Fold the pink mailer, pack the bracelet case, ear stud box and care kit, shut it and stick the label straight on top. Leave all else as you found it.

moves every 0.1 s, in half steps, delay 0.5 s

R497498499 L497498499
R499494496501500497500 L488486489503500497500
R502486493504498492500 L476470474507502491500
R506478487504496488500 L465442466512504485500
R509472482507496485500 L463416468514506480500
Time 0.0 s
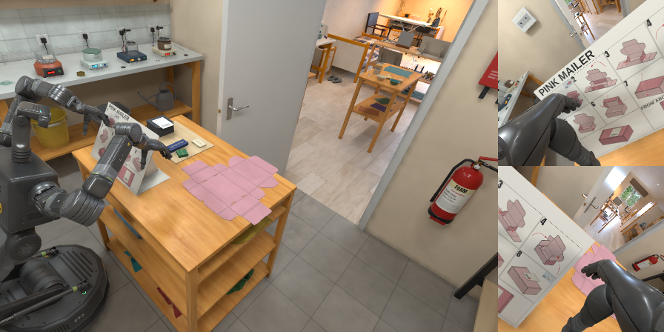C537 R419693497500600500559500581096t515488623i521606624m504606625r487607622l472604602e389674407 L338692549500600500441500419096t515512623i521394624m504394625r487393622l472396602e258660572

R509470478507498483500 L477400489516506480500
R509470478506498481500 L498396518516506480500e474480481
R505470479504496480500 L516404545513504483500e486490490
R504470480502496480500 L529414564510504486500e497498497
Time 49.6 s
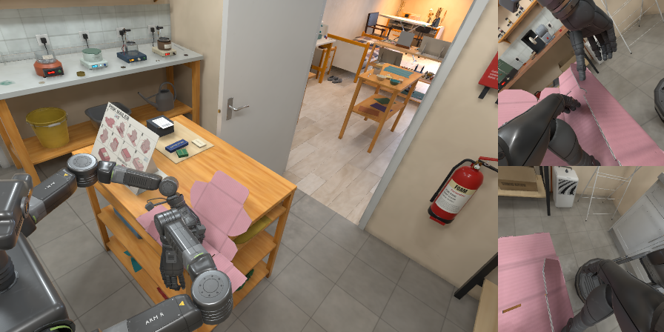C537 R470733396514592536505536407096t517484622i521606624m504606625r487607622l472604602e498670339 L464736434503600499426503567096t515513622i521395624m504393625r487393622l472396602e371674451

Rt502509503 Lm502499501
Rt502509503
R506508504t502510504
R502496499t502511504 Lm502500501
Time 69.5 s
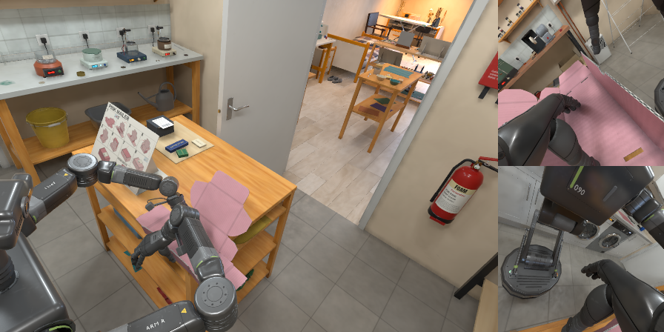C537 R445721392500600503404500473096t515488623i521606624m504606625r487607622l472604602e501665333 L464736434503600499426503567096t515513622i521395624m504394625r487393622l472396602e371674451

R542532549
R530548532
R515552514t497495499
R508540504t496496499
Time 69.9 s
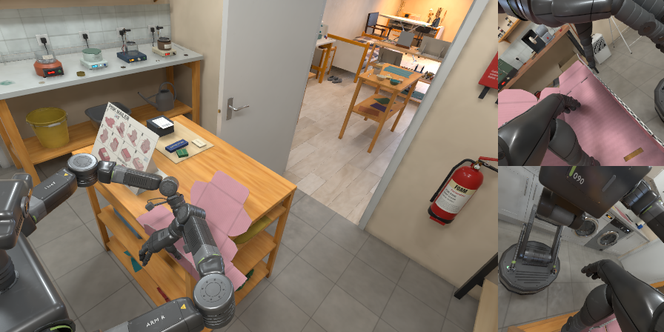C537 R452723401499600503404500474096t517490624i521606624m504606625r487607622l472604602e499668338 L464736434503600499426503567096t515513622i521395624m504393625r487393622l472396602e371674451

Rt495496498
R512530504t495498499 Lm503506502
Rt495499499
Rt494499499
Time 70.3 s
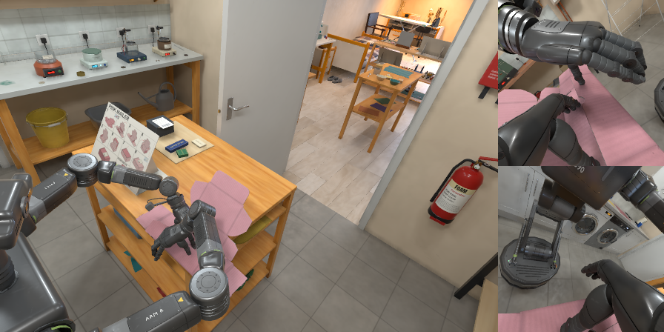C537 R457729408500600504403501474096t518489623i521606624m504606625r487607622l472604602e496671342 L464736434503600499426503567096t514512622i521395624m503393625r487393622l472396602e371674451

Lt500495501m503507501
Rt492498499 Lt501495501m504507501
R511524502
R508506497t492498498 Lm504507502
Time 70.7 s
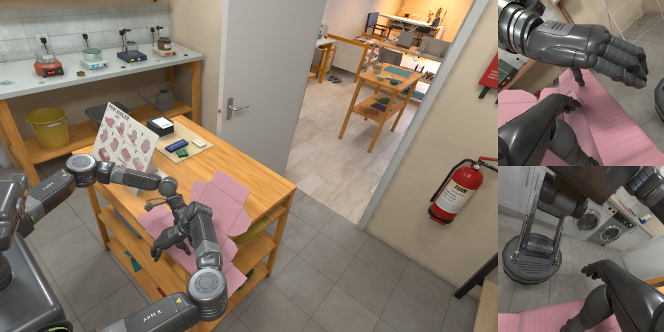C537 R456730407503600506403505474096t518487623i521606624m504606625r487607622l472604602e496671342 L463736434504600499425503566096t513512622i521395624m503393625r487393622l472396602e371674450

R503484490t492498498e504496494
R486468479t492498498e508486487
R468460464e512480479
R459466449t496500500e517484469
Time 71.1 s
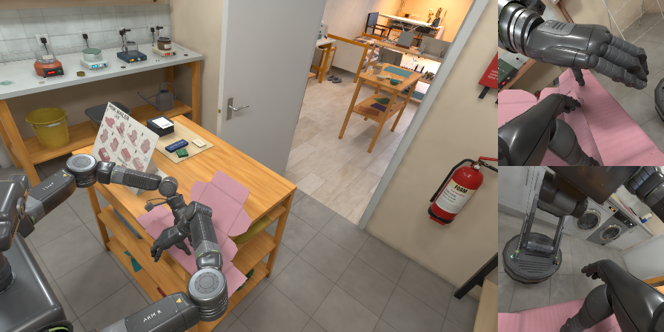C537 R456730407504600506403505475096t517488623i521606624m504606625r487607622l472604602e497671342 L464736434503600500425503566096t514512622i521395624m503393625r487393622l472396602e372674450

R464476439t498502500e520484459 Lm501507502
R482478436t500502500
R499476443t505500501 Lt498494501m500507502
R506482464t506499501 Lt497494501
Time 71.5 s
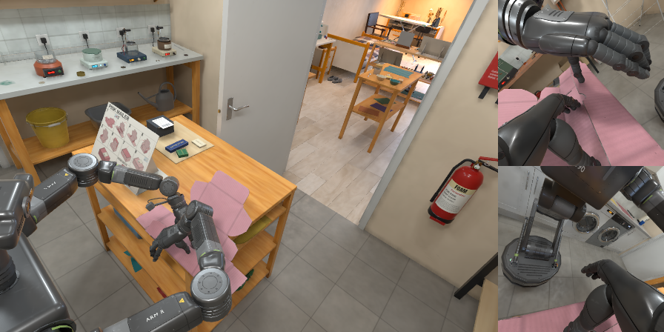C537 R454725404501600504403502474096t510487622i521606624m504606625r487607622l472604602e498668339 L464736434503600499425503567096t517513622i521395624m506393625r487393622l472396602e371674451

Rt505499501
hold
hold
hold
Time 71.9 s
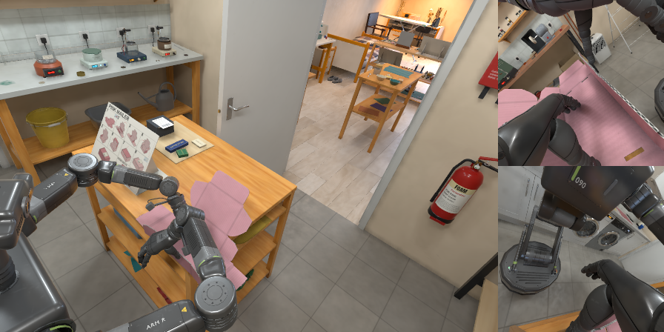C537 R450720392500600504404501474096t510488622i521606624m504606625r487607622l472604602e502665331 L464736434503600499425503567096t516513622i521395624m505393625r487393622l472396602e371674451

Lm501507503
hold
Lm500507503
hold
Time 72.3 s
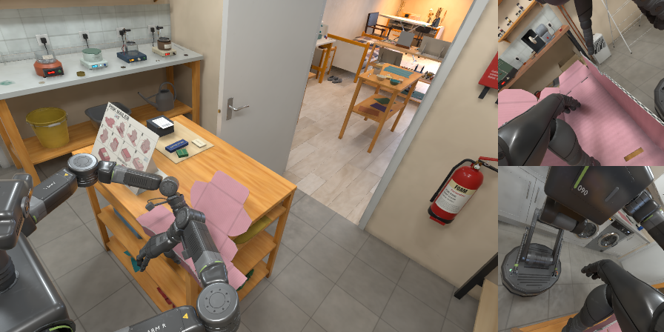C537 R450719391499600504404500473096t515487623i521606624m504606625r487607622l472604602e503665329 L464736434503600499426503567096t515513622i521395624m504393625r487393622l472396602e371674451

Lt497494501
hold
hold
Lm501507501
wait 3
R512508485502500506500
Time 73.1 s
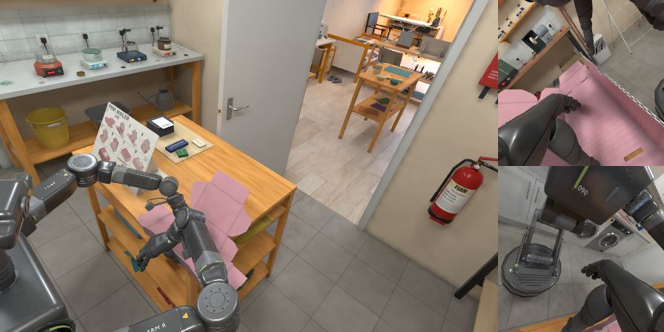C537 R450719391499600504404500473096t515488623i521606624m504606625r487607622l472604602e503665329 L464736434504600499426504567096t515513622i521395624m504394626r487393622l472396602e371674451

R525520468503500514500
R538530451505500521500e527540431
R542534445507502525500e525542421
R544536444507502527500e522544416
R544536451507502525500e514542425
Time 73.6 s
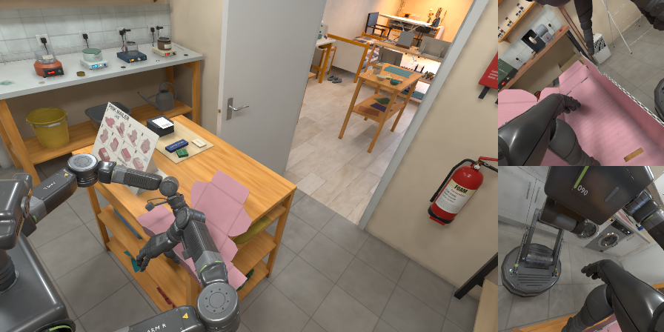C537 R450719391499600504404500473096t515488623i521606624m504606625r487607622l472604602e503666328 L464736434503600499426503567096t515513622i521395624m504394625r487393622l472396602e371674451

R546528475
R546516505503500508500
R543502534500500506500
R542492549497500510500 Lm501506502
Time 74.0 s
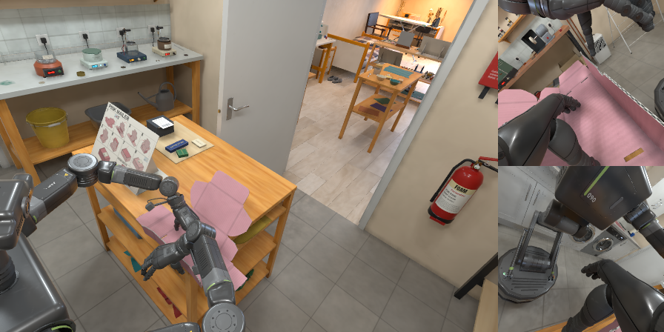C537 R457725382485599508404488474096t515488623i521606624m504606625r487607622l472604602e508674314 L464736434503600499426503567096t515513622i521395624m504394625r487393622l472396602e371674451

R542490559494500513500e488506563
R536490566495500515500e483506574
R519490572496500514500
R498490573498500511500
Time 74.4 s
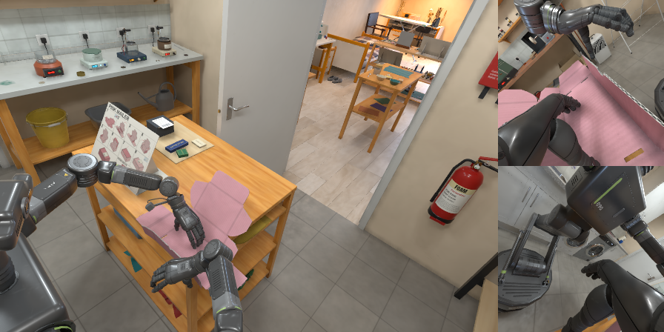C537 R465730378475596511406479474096t515488623i521606624m504606625r487607622l472604602e509678310 L464736434503600499426503567096t515513622i521395624m504394625r487393622l472396602e371674451

R471490563498500507500 Lm501506503
R449490548499500504500t497498499e481516543
R433492526e490516520 Lm500505503
R429496508t496500500
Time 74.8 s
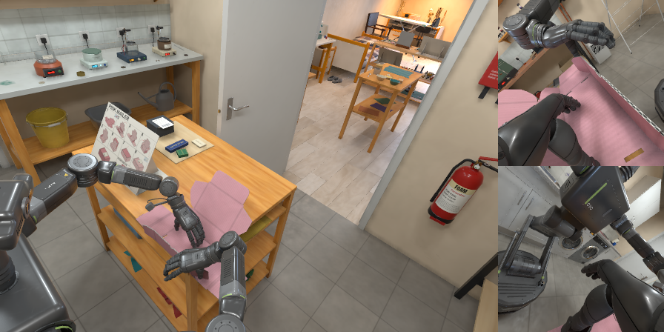C537 R472728390466594508408469475096t517489624i521606624m504606625r487607622l472604602e506680323 L464736434503600499426503567096t515513622i521395624m504394625r487393622l472396602e371674451

R441500495 Lm500505502
R459502493t498502501
R481502500t499503501 Lt498494501
R498500511 Lm501505501
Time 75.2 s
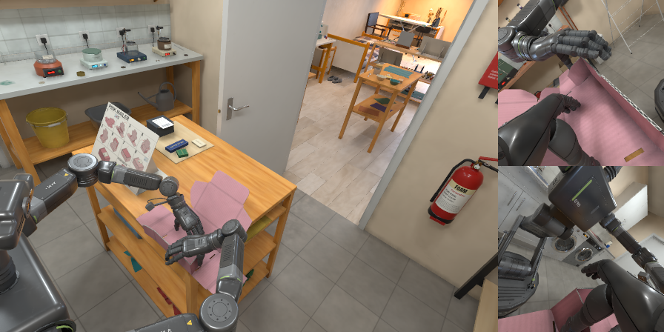C537 R466726401462592506410464476096t517486622i521606624m504606625r487607622l472604602e502683332 L464736434504600499426504567096t515513622i521395624m504394626r487393622l472396602e371674451

R510496535t500503501
R517486554498498501500t501503501
R513464550e472478552
R509444531t501500500
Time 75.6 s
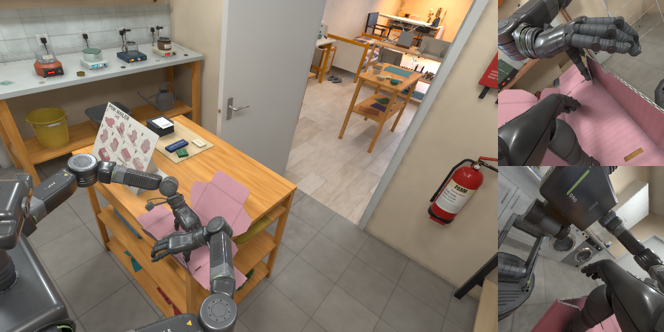C537 R455726400462592507410465475096t513486622i521606624m504606625r487607622l472604602e502684332 L464736434504600499426504567096t515513622i521395624m504394626r487393622l472396602e371674451

R503434508t501499500
R501438496t501498500e503486497
R499460492e504496494
Re502502495
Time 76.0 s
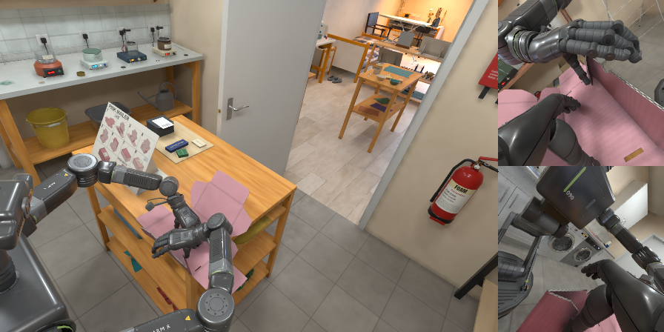C537 R457724407461592506410464475096t514489623i521606624m504606625r487607622l472604602e498683340 L464736434503600499426503567096t515513622i521395624m504394625r487393622l472396602e371674451

Lm500505501
hold
hold
Lm500505502
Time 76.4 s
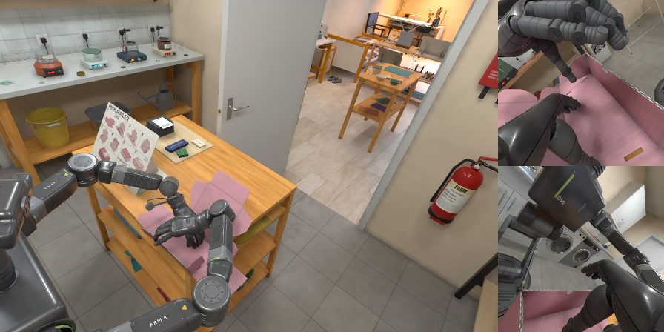C537 R457713409462592506410464475096t515488623i521606624m504606625r487607622l472604602e498679341 L464736434503600499426503567096t515513622i521395624m504394625r487393622l472396602e371674451

hold
hold
hold
hold
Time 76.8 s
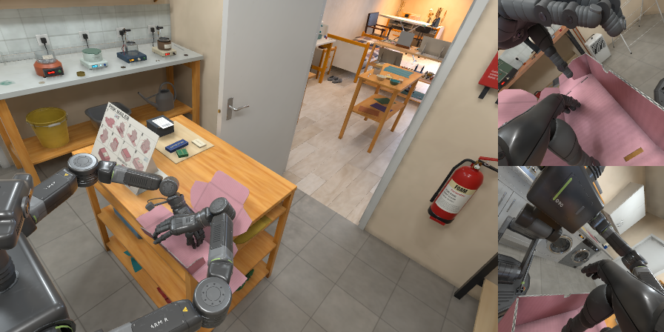C537 R457712409462592506410464475096t515488623i521606624m504606625r487607622l472604602e498679341 L464736434503600499426503567096t515512622i521395624m504393625r487393622l472396602e371674451

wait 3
Lm501505503
R502498499500502500500
R511496496498512494500
R522492490498526488500
R529490486497536484500
R531488485494540483500
R533486484490540484500 Lm500505501
R534482488491538486500e519466451
R534480488489538487500
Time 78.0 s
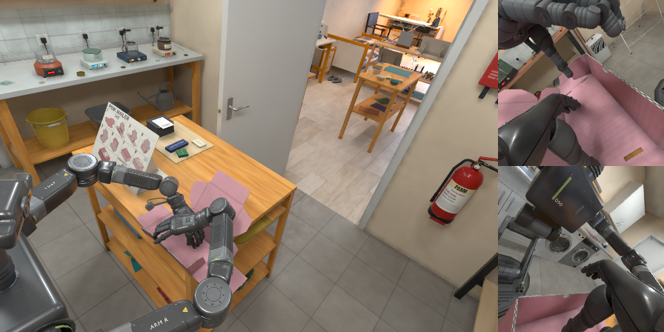C537 R458712409464593507408466479096t515488623i521606624m504606625r487607622l472604602e500678337 L464736434504600499426504567096t515512622i521395624m504393626r487393622l472396602e371674451

R535480490489538487500
R535480492487538488500
R536480494485538488500
R536480494484540491500
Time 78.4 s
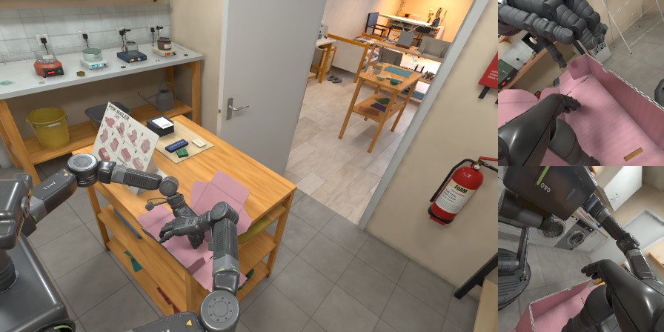C537 R465709406477597510403476506096t515488623i521606624m504606625r487607622l472604602e504673327 L464736434504600499426503567096t515512622i521395624m504394626r487393622l472396602e371674451

R538480493484538491500e501466478
R539482495485538493500e500466481
R539482497483538493500e497466486
R539486497482538496500e497474486
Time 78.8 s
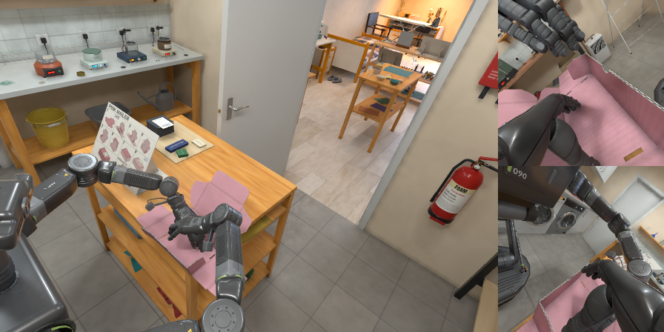C537 R472706404488599507406486532096t515488623i521606624m504606625r487607622l472604602e506667320 L464736434503600499426503567096t515513622i521395624m504394625r487393622l472396602e371674451

R540484499482538498500e496474489
R540488499482538498500
R542488498483540500500
R540494499483538500500
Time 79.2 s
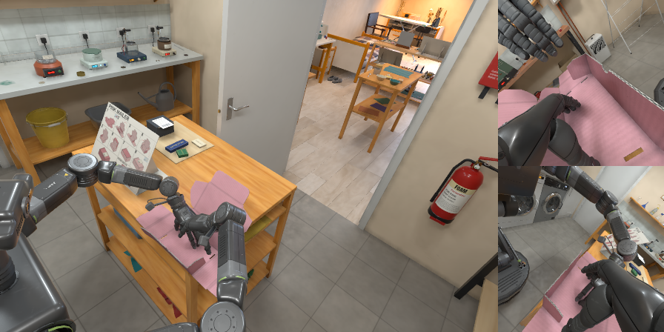C537 R479702403494600498417496556096t515488623i521606624m504606625r487607622l472604602e506661317 L464736434503600499426503567096t515513622i521395624m504394625r487393622l472396602e371674451

R540496501484538502500
R541500503482538502500 Lm501505502
R541502503482540504500
R541506503485540505500e495486504
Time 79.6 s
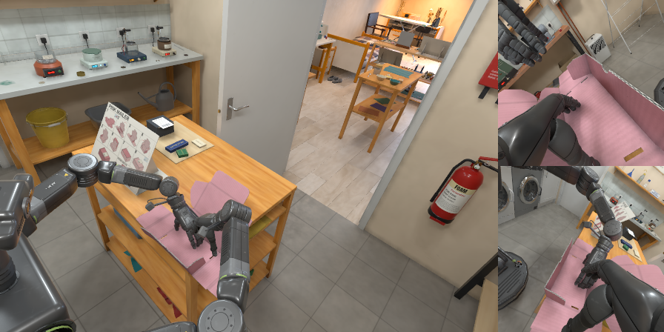C537 R487700402494599487434506575096t515488623i521606624m504606625r487607622l472604602e506656315 L464736434503600499426503567096t515513622i521395624m504394625r487393622l472396602e371674451

R539508503485540505500e496490506
R539512503486538507500e497496510
R539520503486538507500
R539524503488540508500
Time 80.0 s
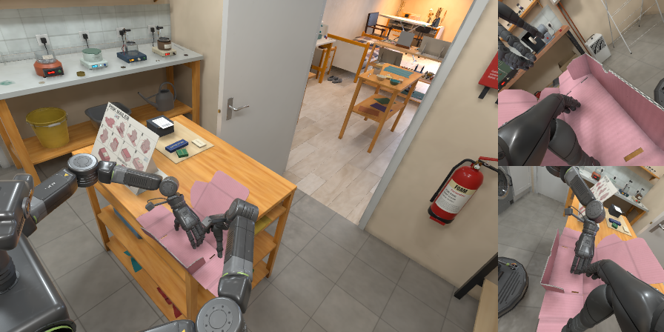C537 R495699402488597478456515589096t515488623i521606624m504606625r487607622l472604602e505654316 L464736434503600499426503567096t515513622i521395624m504394625r487393622l472396602e371674451

R539528503488540508500
R539532503489540510500
R538534506489540510500
R536542506491540510500
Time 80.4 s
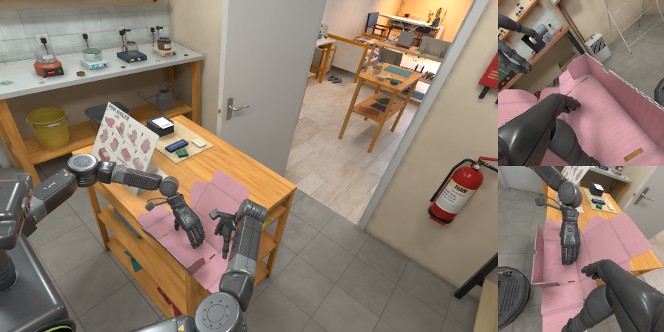C537 R502701402477594473480523595096t515488623i521606624m504606625r487607622l472604602e504653318 L464736434503600499426503567096t515512622i521395624m504394625r487393622l472396602e371674451

R536546506491540510500e500514506
R536552506491540512500
R534554507493540511500
R528558507495536510500 Lm500505502
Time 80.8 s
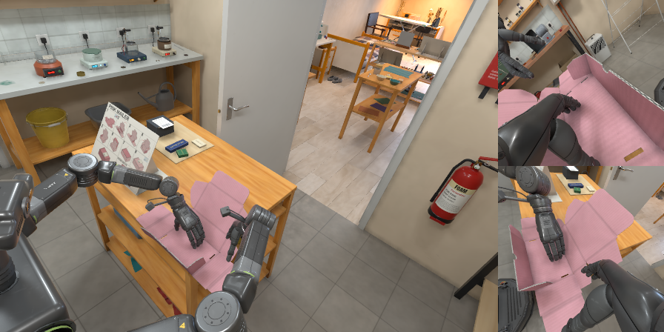C537 R509706403464589473504530595096t515488623i521606624m504606625r487607622l472604602e505656319 L464736434503600499426503567096t515513622i521395624m504394625r487393622l472396602e371674451

R520554508494534508500
R496536514496522506500
R471514519499510503500
R452496515502502499500e499480490
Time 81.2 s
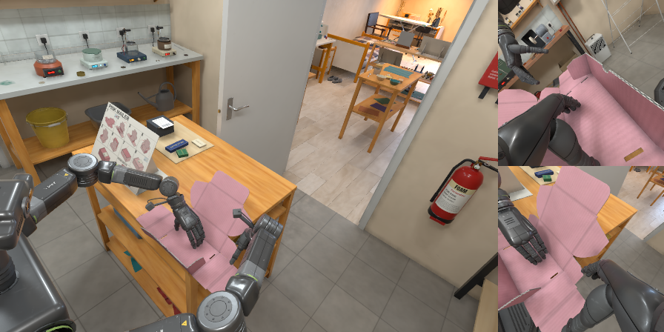C537 R515715405451585479527537589096t515488623i521606624m504606625r487607622l472604602e505660321 L464736434503600499426503567096t515513622i521395624m504394625r487393622l472396602e371674451

R449486505503502497500
R447476487504504492500
R441470470506506487500
R432468469506512481500
